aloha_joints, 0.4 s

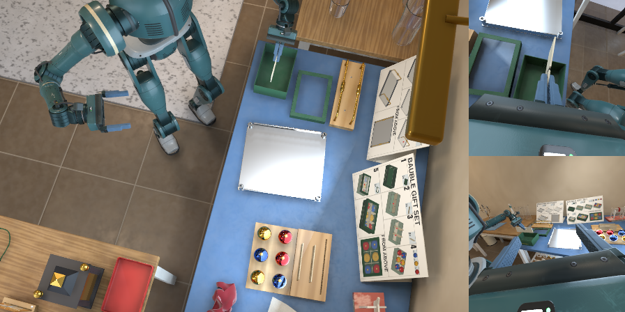R joints -29 42 52 128 -47 72 -58, 310 -300 407, 48 88 -7, 88 -48 6, 110. L joints -25 43 23 121 -101 73 -46, 354 319 162, 41 -53 -74, -78 -62 1, 2. Torso joints 456. Base. Camera 1032 -385 1802, -26 19 -95, 60 80 0
[-0.437, 0.751, 0.408, 2.117, -1.761, 1.277, -0.807, 0.02, -0.507, 0.725, 0.913, 2.231, -0.812, 1.251, -1.008, 1.00, 0.456, 0.000, 0.000, 0.000]

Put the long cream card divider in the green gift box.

[-0.462, 0.719, 0.387, 2.059, -1.774, 1.235, -0.890, 0.00, -0.507, 0.725, 0.914, 2.231, -0.812, 1.251, -1.008, 1.00, 0.456, 0.000, 0.000, 0.000]
